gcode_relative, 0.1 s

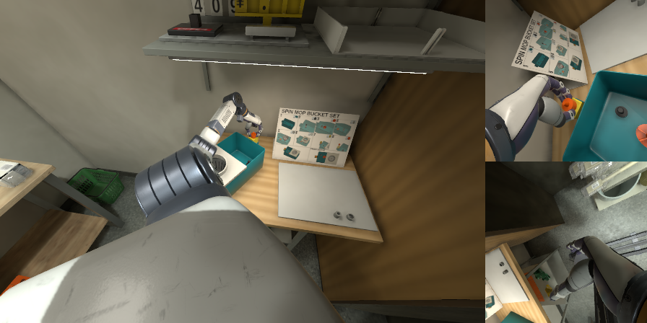R 304 -327 214, 33 86 -40, 19 -47 -86, 96, tips 15 -12 123, 21 106 124, 4 106 125, -13 107 122, -28 104 102. L 469 660 174, 0 1 -100, -94 33 0, 21, tips 17 -29 124, 24 -64 125, 6 -65 124, -10 -43 56, -22 -42 51. Base. Head 62 49. Camera 87 69 752, 31 58 -76, 88 -47 0

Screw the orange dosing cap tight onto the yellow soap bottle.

T2 G91 G1 X-0.1 Y-0.4 Z-0.1 A0.0 B-0.1 C-2.8 S6.3
